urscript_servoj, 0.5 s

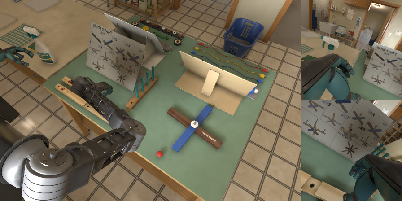R joints 50 14 -80 95 15 -91 88, 493 38 879, -1 0 -100, 98 -20 -1, 49, tips 15 15 124, 23 79 125, 6 79 125, -10 40 66. L joints -45 43 45 121 85 -43 31, 416 461 1032, 39 -66 -64, -87 -50 -1, 52, tips 15 -13 125, 24 -80 126, 6 -80 125, -10 -40 66. Torso joints 573. Base. Camera 61 -511 1751, 50 28 -82, 48 -87 0
servoj([0.8701, 0.2366, -1.4046, 1.6620, 0.2559, -1.5919, 1.5412]) # right
rq_move(126) # right
set_thumb([0.015, 0.015, 0.124]) # right
set_index([0.023, 0.079, 0.125]) # right
set_middle([0.006, 0.079, 0.125]) # right
set_ring([-0.010, 0.040, 0.066]) # right
servoj([-0.7822, 0.7497, 0.7888, 2.1039, 1.4916, -0.7499, 0.5436]) # left
rq_move(117) # left
set_thumb([0.015, -0.013, 0.125]) # left
set_index([0.024, -0.080, 0.126]) # left
set_middle([0.006, -0.080, 0.125]) # left
set_ring([-0.010, -0.040, 0.066]) # left
set_torso([0.573])
set_base([0.000, 0.000, 0.0000])

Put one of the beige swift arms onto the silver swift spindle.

servoj([0.8741, 0.1173, -1.4611, 1.5468, 0.2364, -1.5258, 1.5211]) # right
set_thumb([0.015, 0.016, 0.124]) # right
set_middle([0.006, 0.080, 0.125]) # right
set_ring([-0.010, 0.040, 0.067]) # right
servoj([-0.7819, 0.7492, 0.7883, 2.1032, 1.4926, -0.7496, 0.5421]) # left
set_thumb([0.015, -0.014, 0.125]) # left
set_base([0.000, 0.000, -0.0001])
